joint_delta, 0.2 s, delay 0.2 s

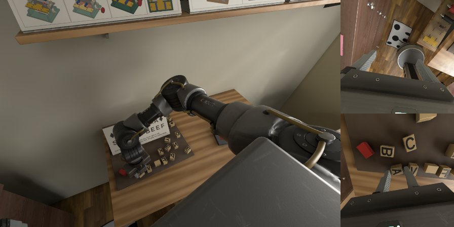R joints 73 10 -111 97 -68 -19 -14, 418 -82 42, 0 0 -100, 18 -98 0, 38. L joints -59 140 26 128 -42 -5 163, 399 345 204, 0 0 -100, 0 -100 0, 110. Torso joints 849. Base. Head -35 47. Camera 115 -45 745, 56 -39 -73, -57 -82 0

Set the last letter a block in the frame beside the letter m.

R489498495482511495482483 B500500500
